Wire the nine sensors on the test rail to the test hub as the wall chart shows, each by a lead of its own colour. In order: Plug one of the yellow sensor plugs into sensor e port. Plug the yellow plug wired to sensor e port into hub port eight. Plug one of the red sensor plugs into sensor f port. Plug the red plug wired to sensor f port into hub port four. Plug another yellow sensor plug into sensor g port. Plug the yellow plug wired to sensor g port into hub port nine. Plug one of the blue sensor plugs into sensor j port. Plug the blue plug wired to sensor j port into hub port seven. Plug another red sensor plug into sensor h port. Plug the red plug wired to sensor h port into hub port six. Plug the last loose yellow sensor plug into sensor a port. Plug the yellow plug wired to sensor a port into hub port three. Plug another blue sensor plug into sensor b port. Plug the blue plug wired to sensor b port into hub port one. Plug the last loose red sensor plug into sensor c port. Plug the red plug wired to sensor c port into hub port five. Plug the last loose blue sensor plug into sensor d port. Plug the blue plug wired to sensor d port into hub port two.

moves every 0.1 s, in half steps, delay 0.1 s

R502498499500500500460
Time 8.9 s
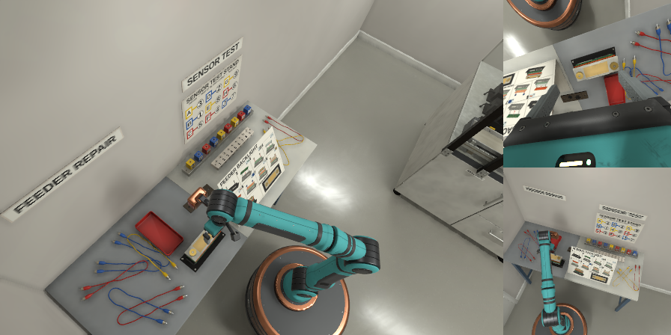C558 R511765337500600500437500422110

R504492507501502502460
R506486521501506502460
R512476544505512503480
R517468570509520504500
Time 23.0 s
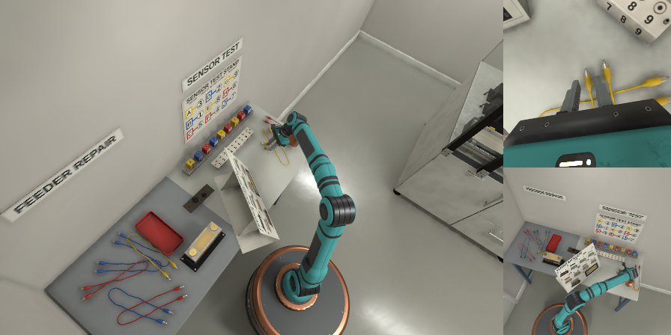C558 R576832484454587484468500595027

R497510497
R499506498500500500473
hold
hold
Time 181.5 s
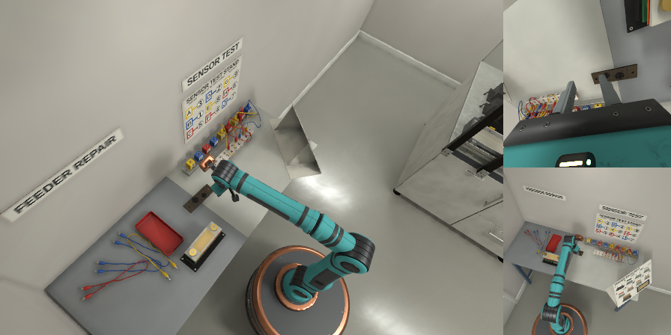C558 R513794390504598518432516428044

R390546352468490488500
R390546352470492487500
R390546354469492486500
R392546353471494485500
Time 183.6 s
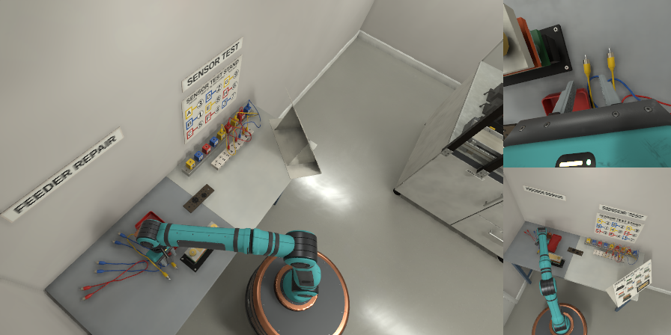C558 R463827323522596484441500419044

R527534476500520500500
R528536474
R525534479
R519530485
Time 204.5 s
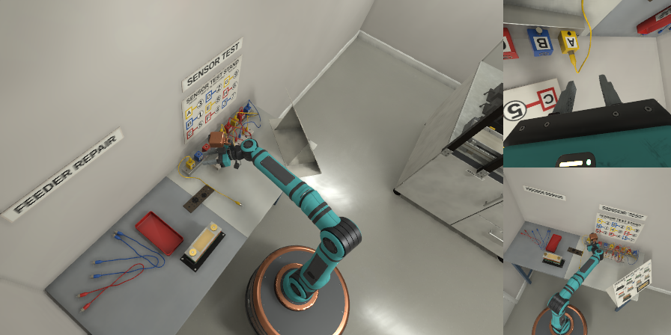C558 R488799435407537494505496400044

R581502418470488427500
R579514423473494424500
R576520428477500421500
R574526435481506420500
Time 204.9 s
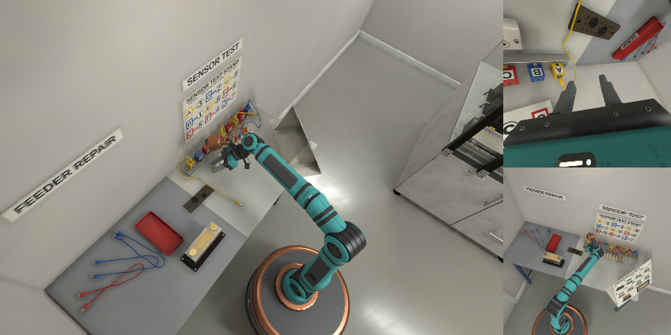C558 R501798422429567478507476403044

R570528438485510421500
R567530442489514420500
R564532445493516421500
R561534450498518422500
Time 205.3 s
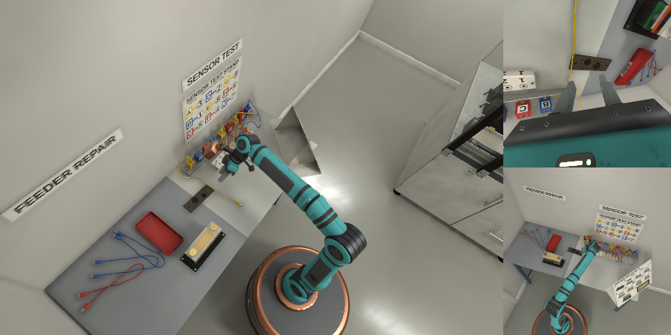C558 R512803413460588474491468406044

R558536453502520423500
R555538458506522424500
R552542463510522423500
R549548466513522424500
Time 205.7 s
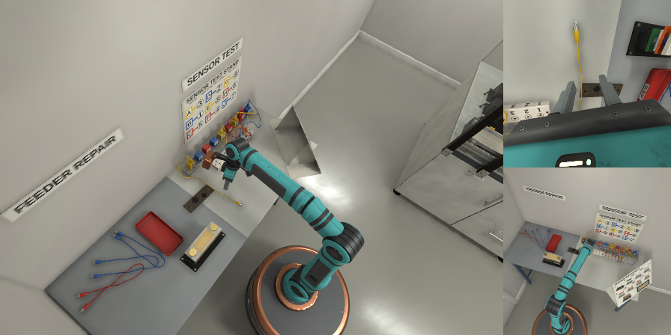C558 R520808406494597476469476408044

R546556469514520428500
R542564470511516439500
R538572473505512449500
R530566480501506465500
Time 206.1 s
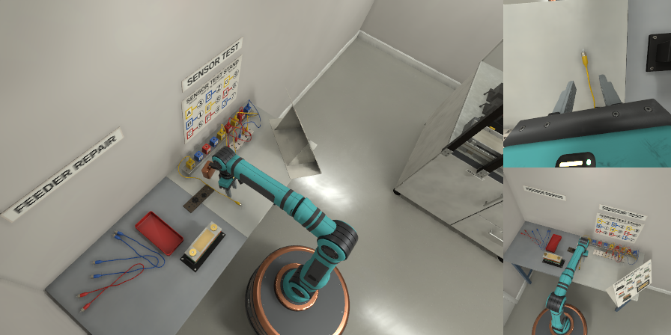C558 R526816402523595481455493411044

R521554486498502478500
R514532490497500488500
R509518494
hold
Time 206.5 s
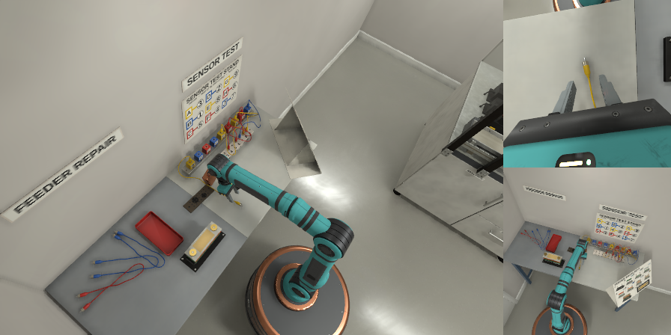C558 R530825399538590480452500412044

hold
hold
hold
R511512493500498500483
R522524488
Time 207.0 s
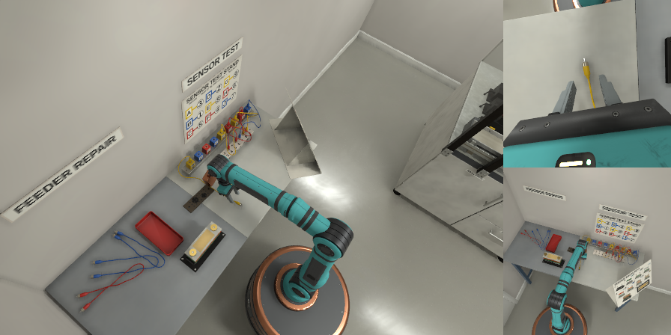C558 R530826399538590479453500412044

R533536483
R534538480500498500500
R529534484
R522530488
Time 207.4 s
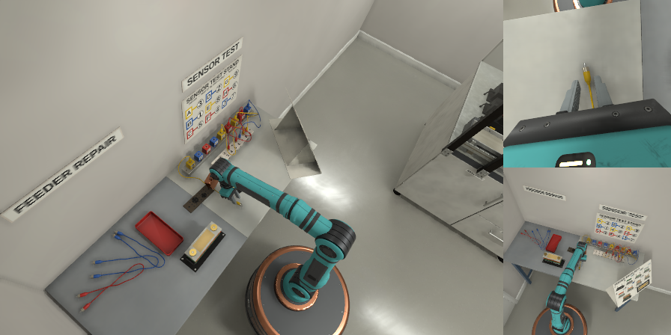C558 R534830397539590479453500412027

R514524492
R509518495
hold
R502504499500500500473
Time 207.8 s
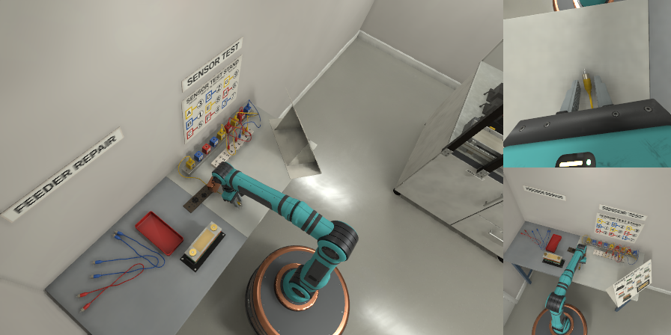C558 R537835396539590480454500411027

hold
hold
hold
R502498499
R502484499
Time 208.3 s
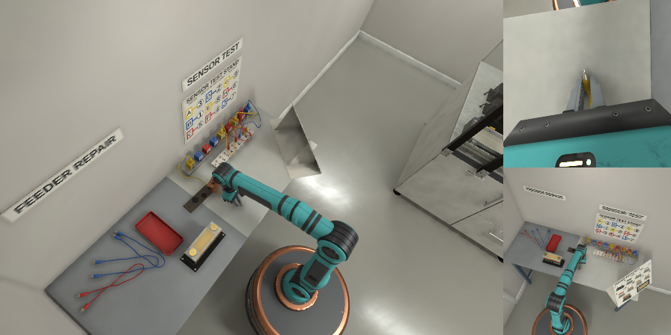C558 R537835396539590480454500411013

R501468504501500502500
R499444519504500507500
R495430536508502514500
R491430560516502529500
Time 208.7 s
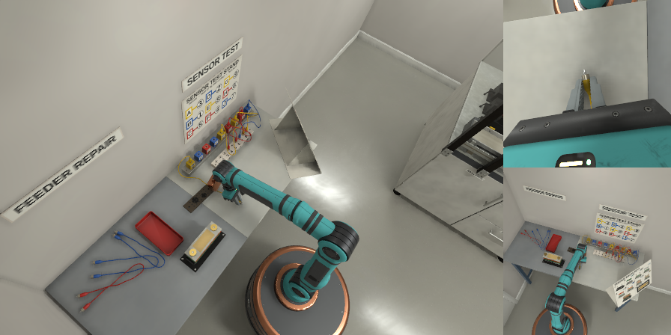C558 R537832396538590480454500411013

R486438580522504542500
R482448596529504552500
R479456605533506560500
R474462613536506565500
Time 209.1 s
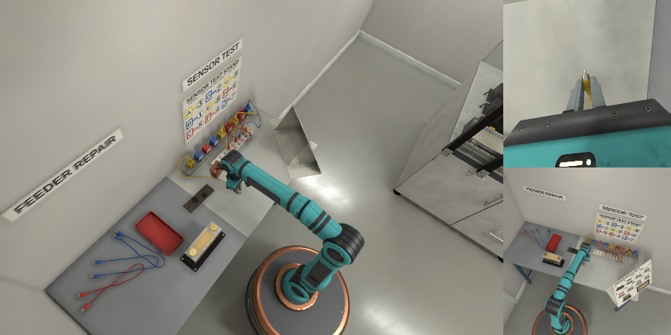C558 R534822409518598489452499412013

R473464615539506566500
R471464616540506566500
R471460614540508566500
R471458614540508566500
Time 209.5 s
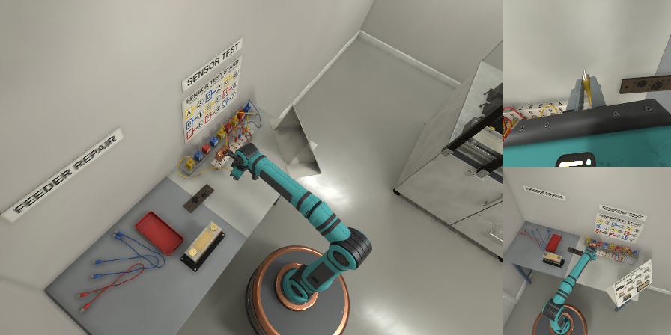C558 R531818424489599505450499413013

R469454614540508566500
R469454614542508565500
R468452612542508565500
R467452608542508563500
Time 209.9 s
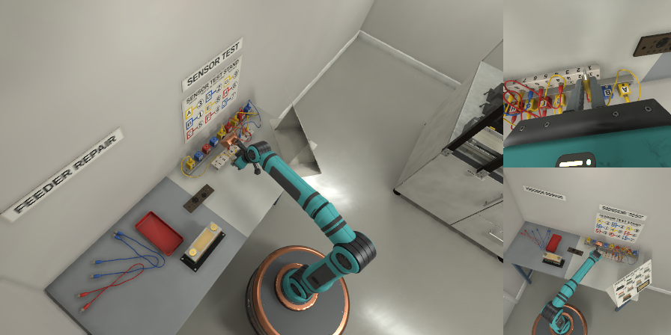C558 R525811443455585528447499415013

R468456604541508559500
R466474596537508552500
R465494584532506543500
R466524567523506533500
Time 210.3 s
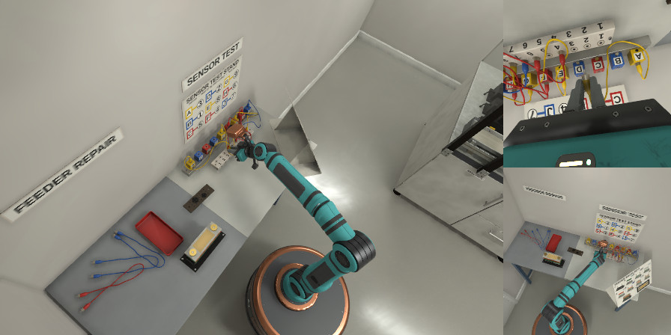C558 R519805458434561544444499417013

R470548551517504524500
R478554533510504514500
R486548518
R493530506
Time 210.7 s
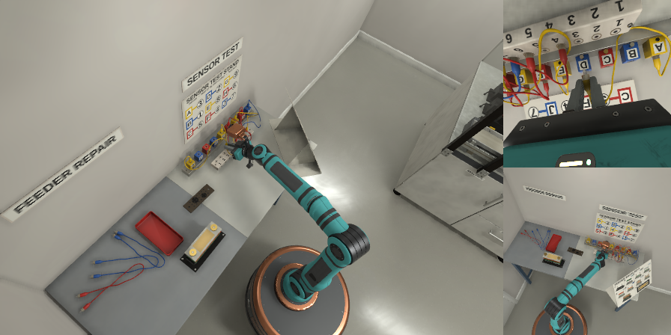C558 R515811466428548550443500418013

R498518501
R499506498
hold
hold
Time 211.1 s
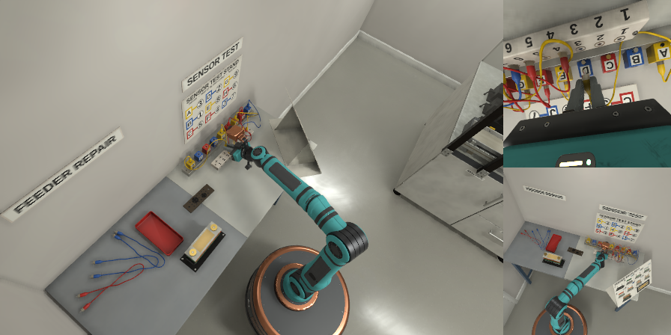C558 R514815467428547551442500418013

hold
R499508498
R498522499
R498532499
R499536498
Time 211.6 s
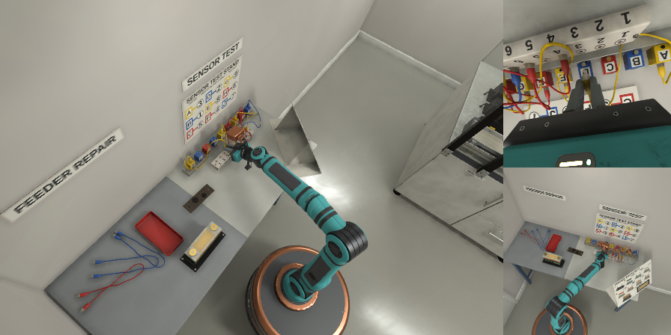C558 R514817467428547551442500418013

R501534498
R501530498
R502524499
R499518498
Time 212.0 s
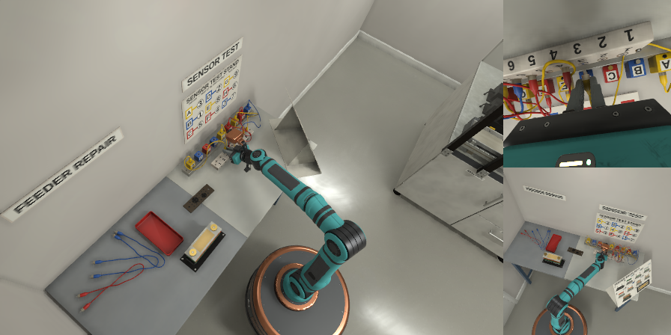C558 R514821467428547551442500418013

R499516498
R501514498
R501516498
R503518497
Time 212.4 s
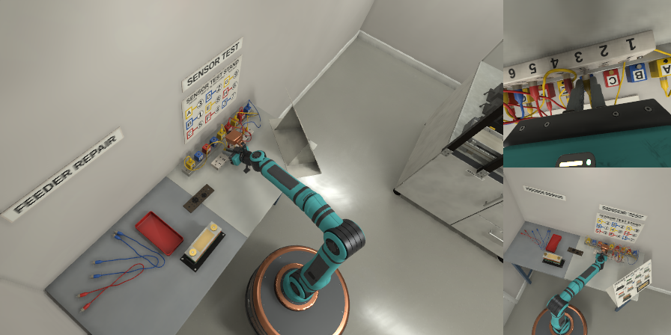C558 R514824467428547551442500418013

R503520497
R503520497
R503518497
hold
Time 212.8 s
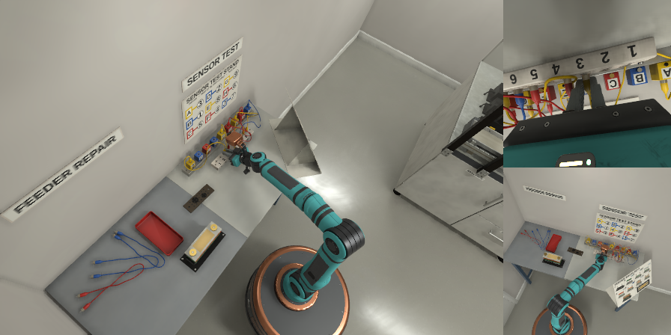C558 R514826467427546551442500418013

hold
hold
R501506498497500497514
R503500497497500497508
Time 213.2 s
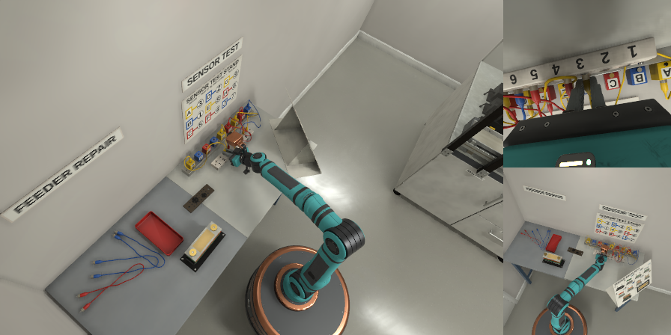C558 R514826467427545551442500418015

R509486494
R516478490
R524470481502500499500
R531462475504500501500
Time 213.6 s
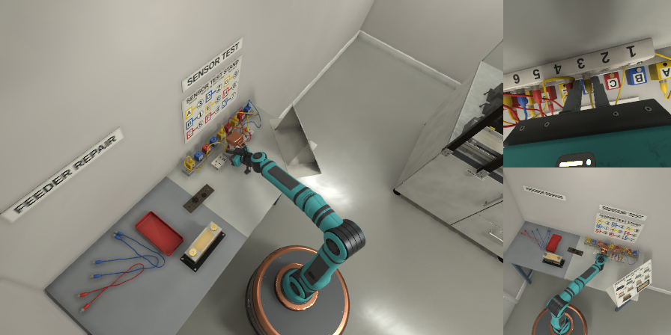C558 R515826466428547551442500418021

R534446464507502504500
R530428450508500506500
R510422429503496512500
R486424409495490514523
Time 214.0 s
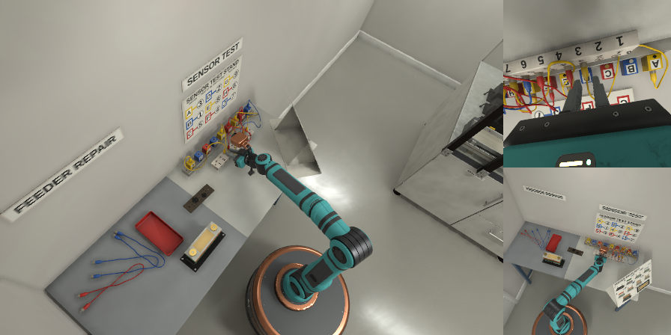C558 R520818461427544553442501419021

R455438386478484518500
R431452367460480521500
R422468366444480521500
R421480370435482520500
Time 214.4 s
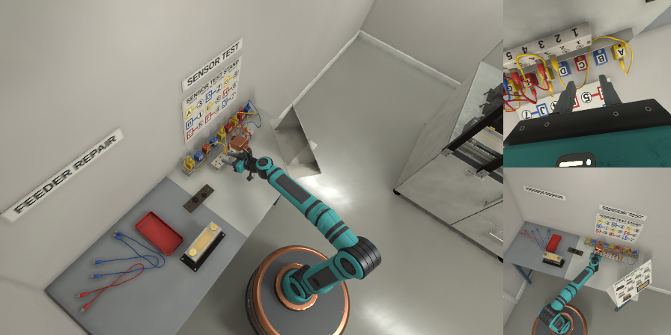C558 R513809445420542542449487415044

R427488381427484513500
R429492389423486508500
R430496393421488500500
R431498396422490494500
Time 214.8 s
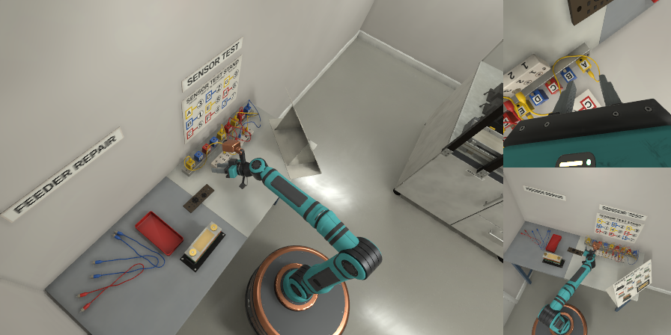C558 R502807427414547520457453423044

R431500396424494487500
R431500398425496483500
R429500397425500477500
R427502398428502472500
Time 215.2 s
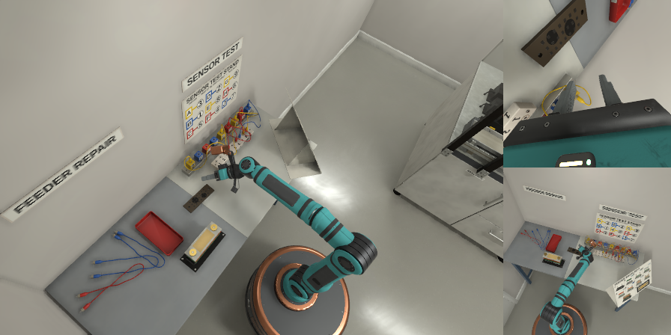C558 R491807412416555497456429445044

R427502398431506467500
R425502398434510462500
R422502397437516457500
R422502397440520454500
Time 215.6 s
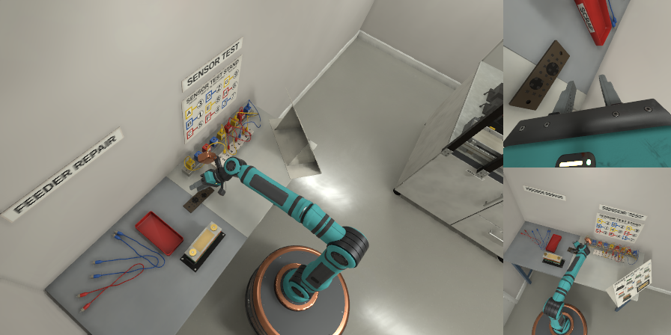C558 R480808397426563478442423474044

R420504397445526451500
R419504398451530449500
R417504398457536447500
R412504397461542448500
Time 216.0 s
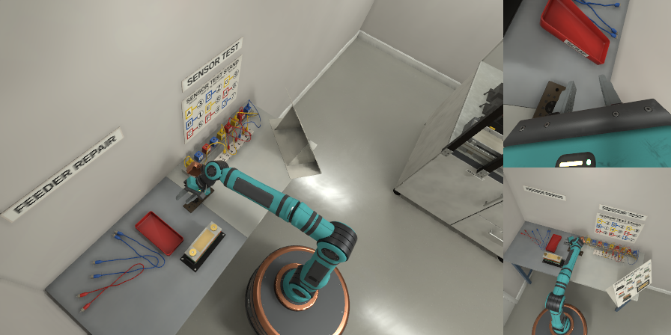C558 R469809384437571468425434501044

R410504398466548451500
R408504398471552454500
R407504401474558457500
R405504401477562463500
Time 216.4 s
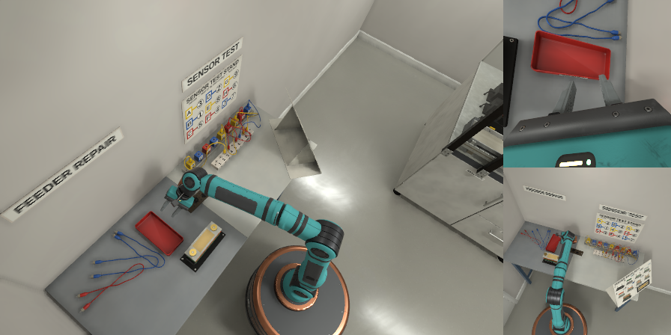C558 R454810367451581467414462534044

R404504404481566468500
R404504406482570472500
R403504408484572477500
R401506409485574483500
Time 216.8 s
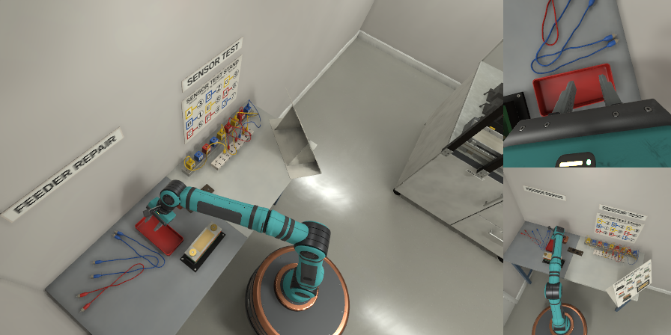C558 R439811352456586475426481565044

R397506410485574490500
R393508409484574494500
R385512405483570498500
R378520400482562501500
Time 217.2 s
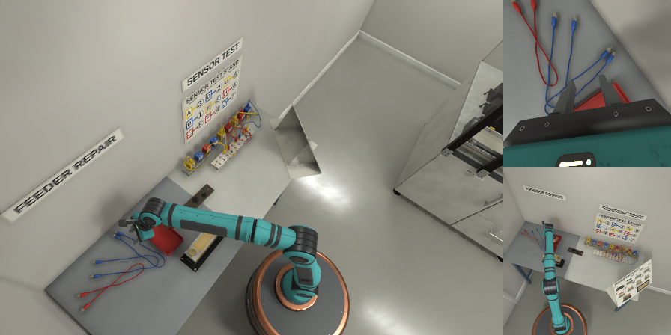C558 R423813339455588486456492589044

R378530402485548504500
R387540412488532503500
R408548429492518502500
R432552448496508499500
